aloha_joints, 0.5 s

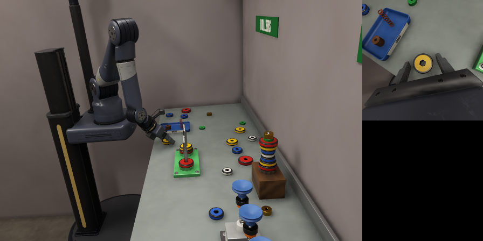R joints 48 52 123 83 41 8, 346 -104 17, 48 43 -76, 68 -74 1, 68. Torso joints 520. Base. Camera 487 -1329 580, -5 93 -36, 100 2 -9
[0.845, 0.900, 2.147, 1.454, 0.713, 0.133, 0.62, 0.520, 0.000, 0.000, 0.000]

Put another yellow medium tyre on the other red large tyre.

[0.845, 0.902, 2.143, 1.446, 0.713, 0.136, 0.40, 0.520, 0.000, 0.000, 0.000]
